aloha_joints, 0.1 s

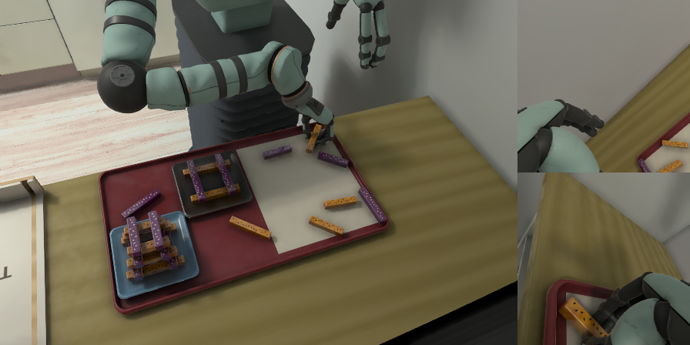R joints 62 39 -72 118 57 -77 72, 402 3 869, 0 0 -100, 71 70 0, 13, tips 13 27 105, 17 53 106, 3 52 105. L joints 120 34 -75 91 114 -107 118, 490 -50 1186, 0 0 -100, -100 0 0, 81, tips 13 10 103, 18 -89 104, 3 -89 105. Torso joints 260. Camera 858 -378 1497, -53 28 -80, 42 91 5
[2.088, 0.591, -1.313, 1.587, 1.989, -1.876, 2.053, 1.00, 0.013, 0.010, 0.103, 0.018, -0.089, 0.104, 0.003, -0.089, 0.105, 1.077, 0.682, -1.254, 2.067, 0.996, -1.339, 1.260, 0.16, 0.013, 0.027, 0.105, 0.017, 0.053, 0.106, 0.003, 0.052, 0.105, 0.260]

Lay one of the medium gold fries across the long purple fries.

[2.088, 0.591, -1.313, 1.587, 1.989, -1.876, 2.053, 1.00, 0.013, 0.010, 0.103, 0.018, -0.089, 0.104, 0.003, -0.089, 0.105, 1.076, 0.681, -1.254, 2.066, 0.995, -1.338, 1.259, 0.10, 0.013, 0.031, 0.104, 0.017, 0.049, 0.106, 0.003, 0.051, 0.105, 0.260]
